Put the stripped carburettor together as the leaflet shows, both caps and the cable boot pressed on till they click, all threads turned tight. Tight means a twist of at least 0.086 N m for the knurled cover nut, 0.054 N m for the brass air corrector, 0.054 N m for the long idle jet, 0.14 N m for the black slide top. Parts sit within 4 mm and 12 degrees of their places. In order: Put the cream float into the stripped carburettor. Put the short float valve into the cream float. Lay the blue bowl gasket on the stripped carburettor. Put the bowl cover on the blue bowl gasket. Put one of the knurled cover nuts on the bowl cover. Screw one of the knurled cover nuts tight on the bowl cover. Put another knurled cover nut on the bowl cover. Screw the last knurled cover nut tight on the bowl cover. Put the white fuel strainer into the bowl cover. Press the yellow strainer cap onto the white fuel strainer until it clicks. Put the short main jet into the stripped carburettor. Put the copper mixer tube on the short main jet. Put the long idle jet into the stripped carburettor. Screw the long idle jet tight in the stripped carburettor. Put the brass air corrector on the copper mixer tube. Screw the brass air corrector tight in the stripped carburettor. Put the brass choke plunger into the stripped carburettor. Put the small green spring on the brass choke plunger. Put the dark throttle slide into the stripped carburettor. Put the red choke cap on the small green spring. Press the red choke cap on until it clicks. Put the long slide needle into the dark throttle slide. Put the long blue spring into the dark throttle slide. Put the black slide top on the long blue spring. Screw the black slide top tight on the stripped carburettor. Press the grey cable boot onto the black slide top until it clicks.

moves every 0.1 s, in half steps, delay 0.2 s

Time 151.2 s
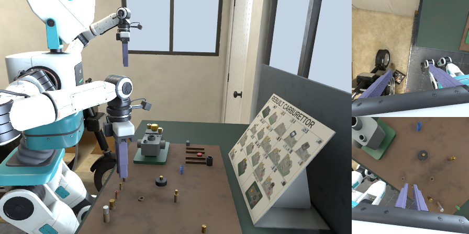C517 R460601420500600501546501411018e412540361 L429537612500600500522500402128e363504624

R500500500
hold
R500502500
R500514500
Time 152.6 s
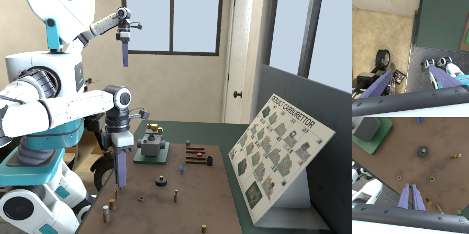C517 R460606418500600500548500412007e411540361 L429537612500600500522500402128e363504624

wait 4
R500490500
R501478504500498500500
R507464519500488500500
R513454538500476500500
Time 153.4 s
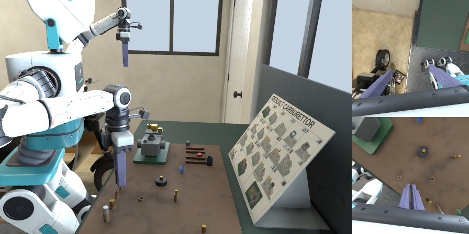C517 R460604418500600500548500412007e412540361 L429537612500600500522500402128e363504624

R520454557500470500500
R524462568500468500500
R526468573500468500500e581448542
R527470575501466502500e576446547
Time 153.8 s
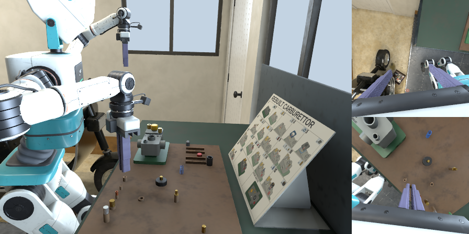C517 R463594428500600500563500423007e426532366 L429537612500600500522500402128e363504624

R527472575500466500500e570448552
R528476577502468499500
R529478579502468499500
R528482577502468499500
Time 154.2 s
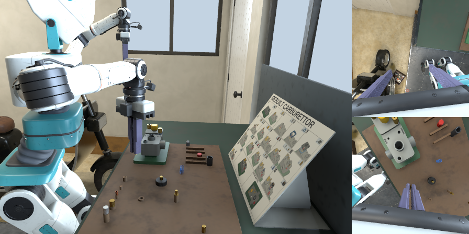C517 R469588445500600499581499442007e442520378 L429537612500600500522500402128e363504624

R529484579502468499500
R529484579502466499500
R529486579502466499500e543478571
R528492577500468500500e539482573
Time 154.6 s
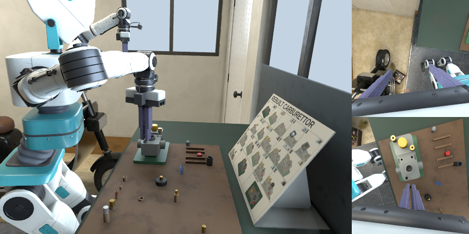C517 R476584463500600500593500464007e455514393 L429537612500600500522500402128e363504624

R526504573500470500500e536494570
R523514564502472499500e528500560
R515526537502482499500e517510532
R506532510
